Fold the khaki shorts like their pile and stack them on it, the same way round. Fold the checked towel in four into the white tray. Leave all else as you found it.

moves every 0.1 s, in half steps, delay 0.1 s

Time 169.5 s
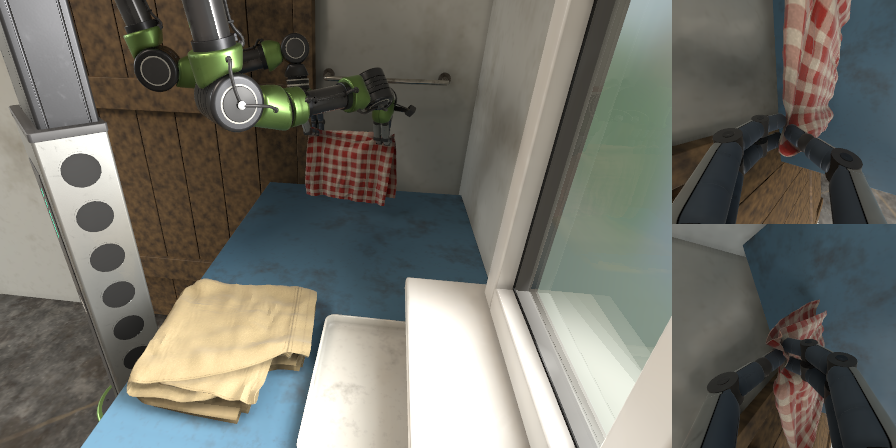C529 R537584530516587546471549417000t500493643i512507645m488507646e452539439 L487584547531583546476554419000t500509644i512493646m488494646e389538519

R498508502 L498510502
R498504500
hold
hold
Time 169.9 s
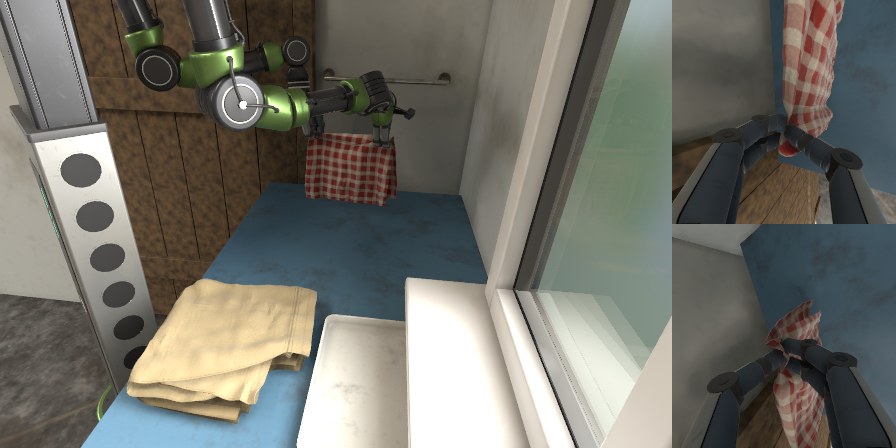C529 R536585531516588546471548417000t500493643i512507645m488507646e453539440 L487586548530584545476552418000t500509644i512493646m488494646e390538520

hold
hold
hold
hold
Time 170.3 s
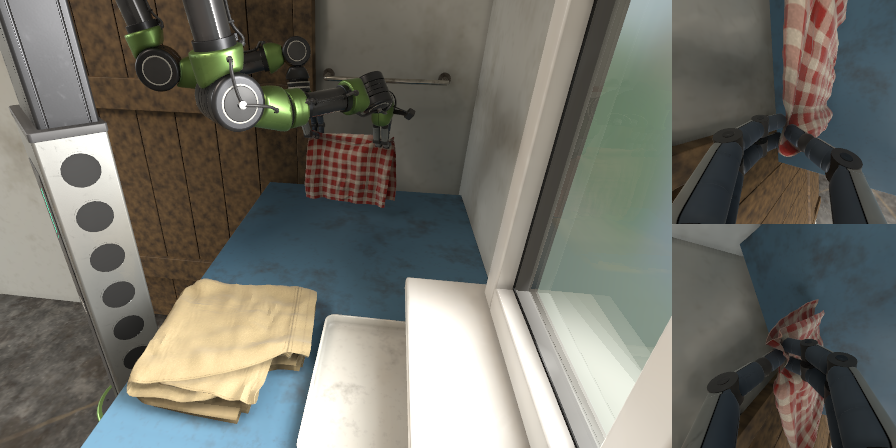C529 R536585531516588546471548417000t500493643i512507645m488507646e453539440 L487586548530584545476552418000t500509644i512493646m488494646e390538520

hold
hold
hold
hold
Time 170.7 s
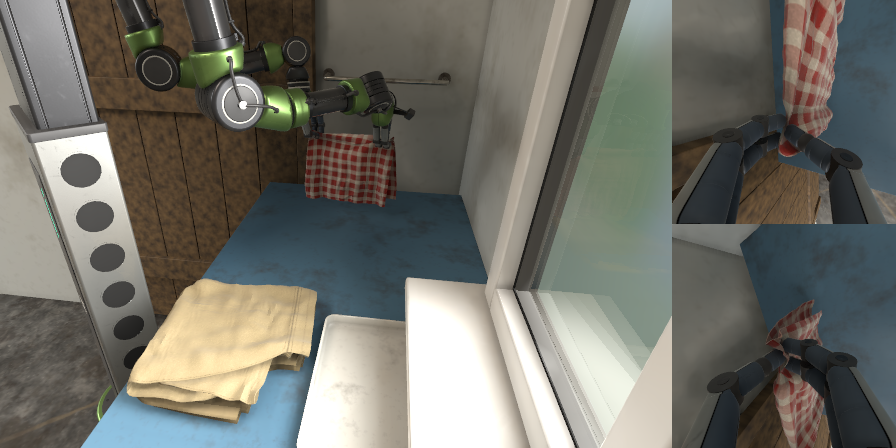C529 R536586531516588546471548417000t500493643i512507645m488507646e453539440 L487586548530584545476552418000t500509644i512493646m488494646e390538520

hold
R498500498 L496500500
R496504498 L496504498
R497510494 L494508495
R495514491502500498500 L495514491
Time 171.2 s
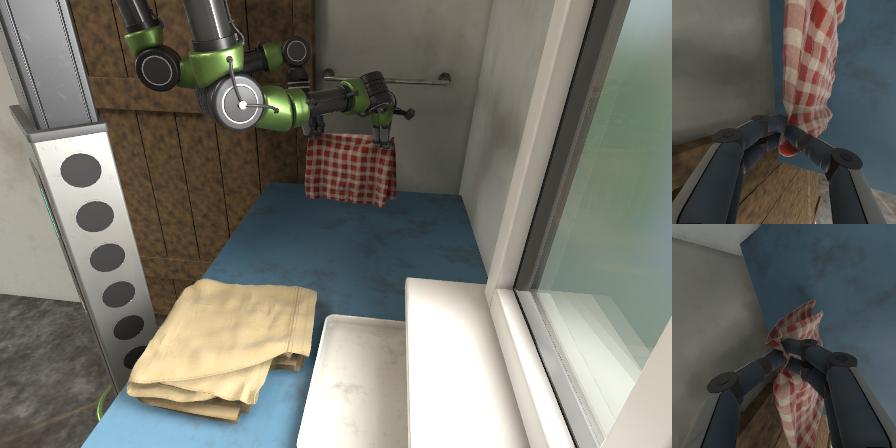C529 R536586531516588546471548417000t500493643i512507645m488507646e453539440 L487586548530584545476552418000t500509644i512493646m488494646e390538520

R493520487 L493522489
R492526483504500498500 L492528485
R492534481504500498500 L490534481502500502500
R491538477506500497500 L489538475
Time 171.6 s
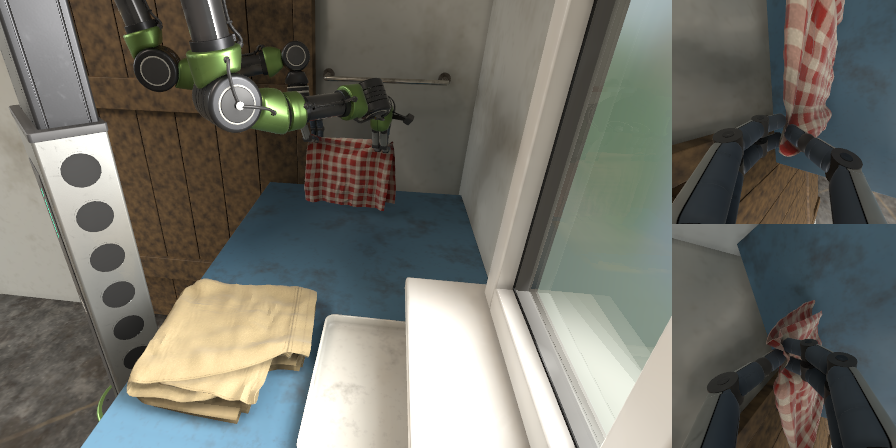C529 R536589529516587547471549418000t500493643i512507645m488507646e451539439 L487589546530584545476552418000t500509644i512493646m488494646e389538519

R489542473506500497500 L487542472502500502500
R488542468506500497500 L485544470
R488542466 L486542468502500500500
R488540466504500498500 L486542466504500500500
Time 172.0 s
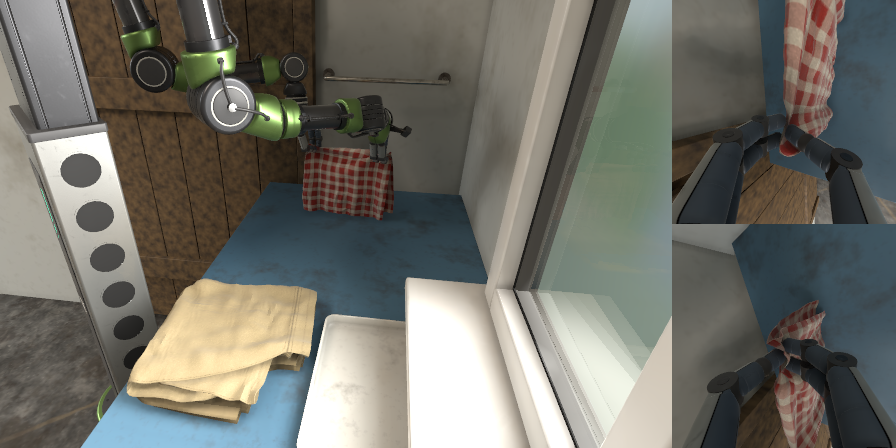C529 R535595525517585549472552419000t500493643i512507645m488507646e449540437 L485595542529584546475553419000t500509644i512493646m488494646e387538518

R486540464504500498500 L486540464
R484540464504500498500 L484540462506500503500
R484538462504500498500 L484538462
R484536460 L483536460504498502500
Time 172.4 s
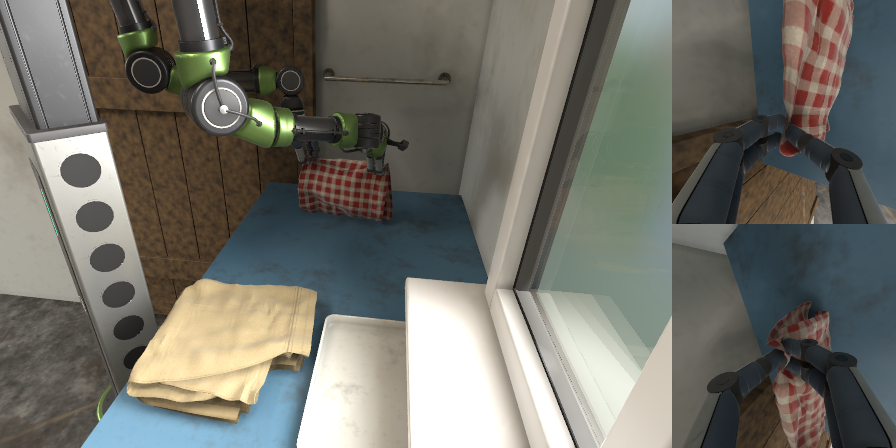C529 R533602520518584551473554421000t500493643i512507645m488507646e446540435 L483602537529583547475554420000t500509644i512493646m488494646e386539517

R485536458504500498500 L483536460504498500500
R485536458 L483536460504498500500
R483536458504500498500 L483536458504500500500
R483536458504502498500 L483534458504500500500
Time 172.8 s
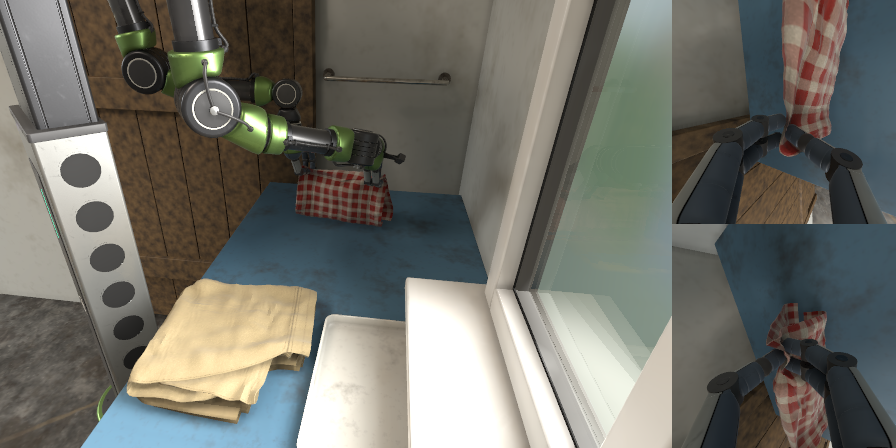C529 R531608513518583553473556422000t500493643i512507645m488507646e444540433 L481608531527582550475556421000t500509644i512493646m488494646e385539516

R483536458 L483534458504500500500
R483536458504500498500 L483534458506498501500
R483534460 L483536458
R485536458504500498500 L483536458504498500500
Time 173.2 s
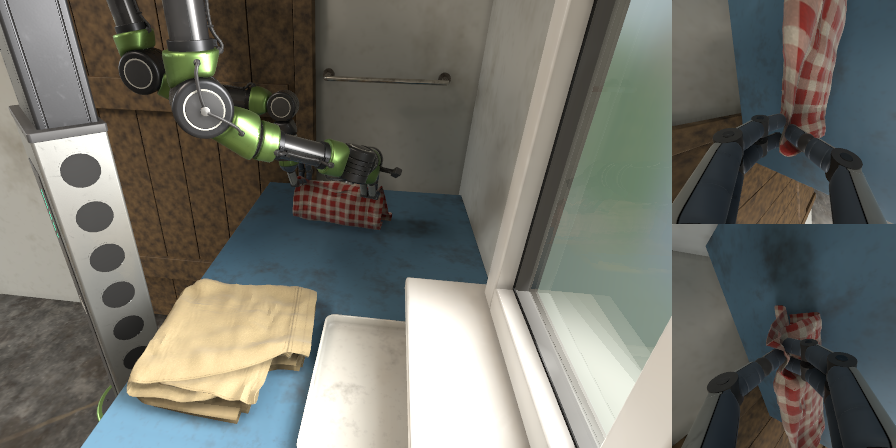C529 R528614507519581555473558423000t500493643i512507645m488507646e442540432 L479614524527581552475558422000t500509644i512493646m488494646e384539515

R484536460 L485536458504500500500
R484536460504500498500 L484536460504500500500
R483536460504500498500 L484536460506500501500
R483536460504500498500 L483538460
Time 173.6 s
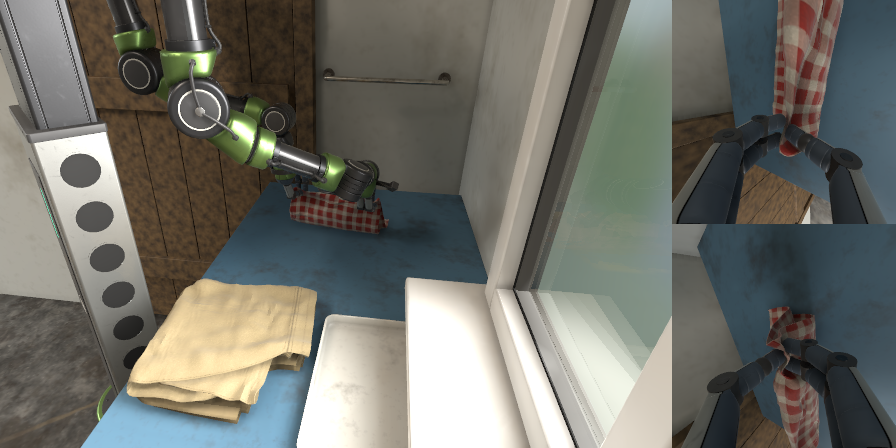C529 R526620500520580557473560424000t500493643i512507645m488507646e441540432 L476620517526580555476560424000t500509644i512493646m488494646e385539513

R483536460504500498500 L483538460506498503500
R484536460504500496500 L483538460
R484536460 L484536460506498501500
R484536460504500498500 L484536460
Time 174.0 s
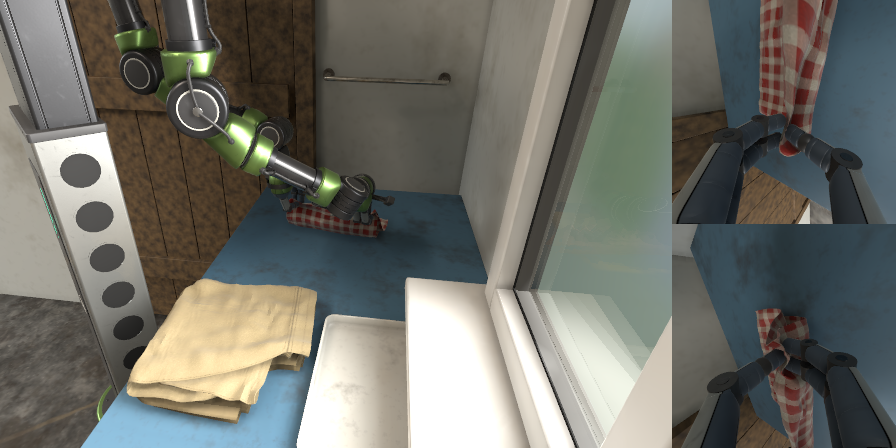C529 R524626494520578559474562426000t500493643i512507645m488506646e441540432 L474626511525578557476562426000t500509644i512493646m488494646e387538511

R484536460504500498500 L483536460506500501500
R484536460504500498500 L483536460
R484536460504500498500 L483536458504500500500
R484534460504500498500 L483534458504498500500
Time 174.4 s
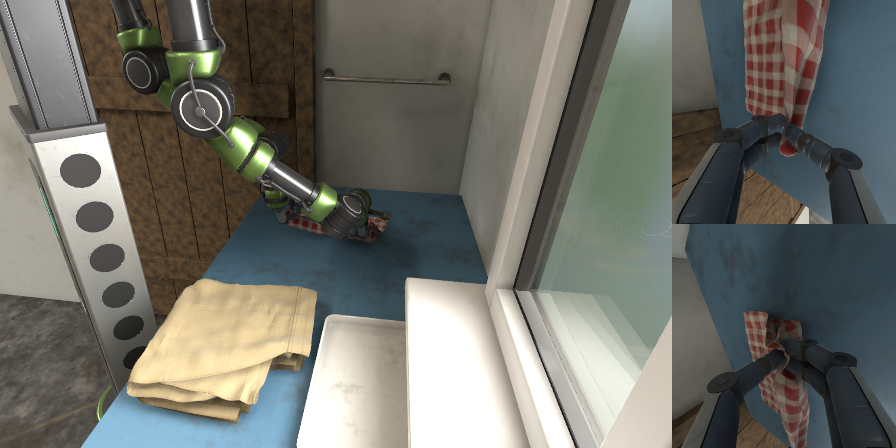C529 R521632487521577561475564428000t500493643i512507645m488506646e444540433 L472632505524576560476565428000t500509644i512493646m488494646e390538509

R484532460504500498500 L483534458506498501500
R483530460504500498500 L484530460506498501500
R484528462504500498500 L484528464506500501500
R486524466504500498500 L486524466504500500500
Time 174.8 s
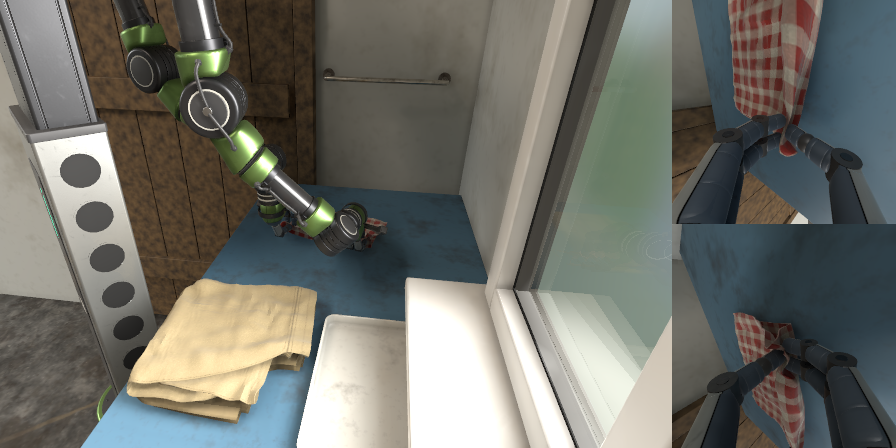C529 R519637481522575563475566429000t500493643i512507645m488506646e449540433 L470638498523574562476567429000t500509644i512493646m488494646e395536505

R489520473504500498500 L487520472504500500500
R490514479 L488516479
R494510485502500498500 L492510485
R493506489 L493506489502500500500
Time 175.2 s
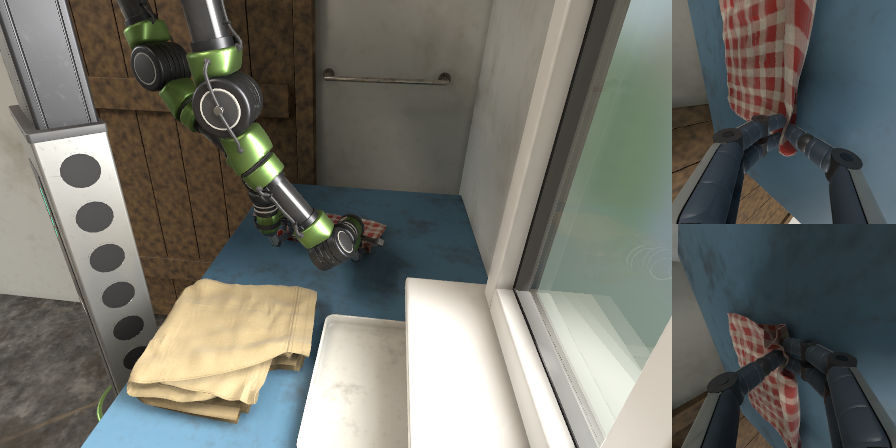C529 R518641476522573565476568431000t500493643i512507645m488506646e455539431 L468641493523573564476568431000t500509644i512493646m488493646e400534500

hold
hold
hold
hold
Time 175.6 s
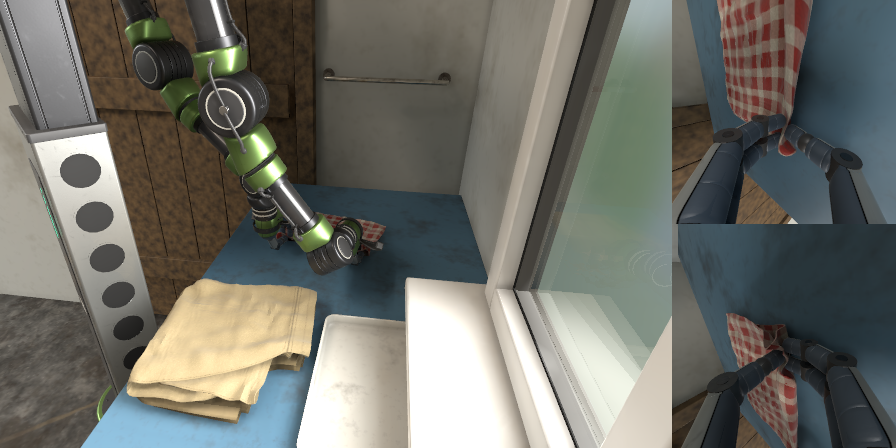C529 R517642475523572565476569432000t500493643i512507645m488506646e457539431 L468642492523572565476569432000t500509644i512493646m488493646e401533499

Rt500504499i500496499 Lt500496498
R498496500t500499500i500501500m500500499 L498496502t500500499i500501499m500500499
R498494500t500491502i500509501m500509501 Lt500508501i500491500m500491500
R498492500t500485502i500514501m500515501 L498494500t500513502i500485501m500485501
Rt500486502i500513501m500514501 L498494500t500513502i500486501m500486501
Lt500508501
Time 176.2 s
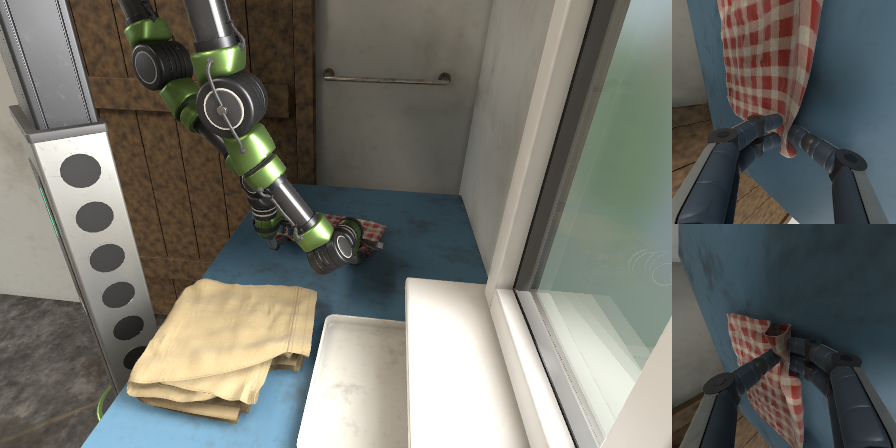C529 R517642475523572565476569432011t500485645i512514646m488513646e456539431 L467642492523572565476569432011t500515644i512487646m488487646e401533499

R496496500
Rt500499500 L498498498
R494498495 L497498494
R493498489 L493498487
